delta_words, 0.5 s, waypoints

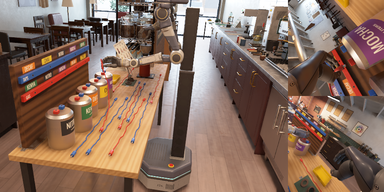R 1 336 2174, -42 88 -24, -84 -47 -26, 26, tips 15 26 124, 21 68 125, 4 67 125, -12 68 122, -28 70 109. L -276 474 1739, -93 10 -35, 36 1 -93, 11, tips 15 -33 124, 22 -59 126, 4 -58 126, -13 -52 122, -27 -52 109. Base. Camera 734, 2 37 93, 100 -4 0

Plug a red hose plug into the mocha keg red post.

R right 0 close 1t500500499i500500500m500500500r500500500l500500500 L right 1 down 16 tipnear 1 tipleft 2 close 10t503470487i498520492m501510496r501502499l500500500 B500500500
